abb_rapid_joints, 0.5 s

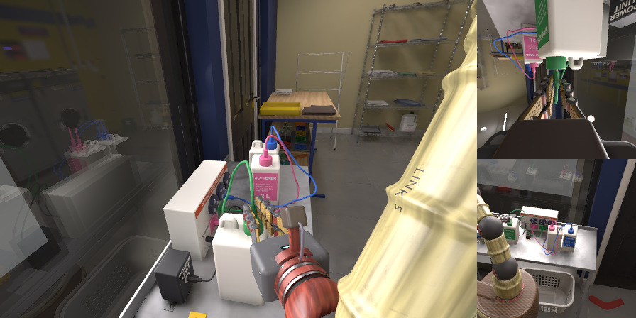R joints -56 27 36 89 -70 89 -27, 509 246 252, 61 -78 -18, 79 62 -2, 14. Torso joints 296. Camera 383 574 539, 39 -81 -44, -91 -41 -5
MoveAbsJ [-55.9,27.1,36.4,88.6,-69.5,89.1,-27.4], vmax, fine, tool0;
g_MoveTo 14.0;
Set_torso [296.2];

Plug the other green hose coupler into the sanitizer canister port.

MoveAbsJ [-55.7,27.7,36.5,88.2,-68.6,87.9,-27.8], vmax, fine, tool0;
g_MoveTo 0.2;
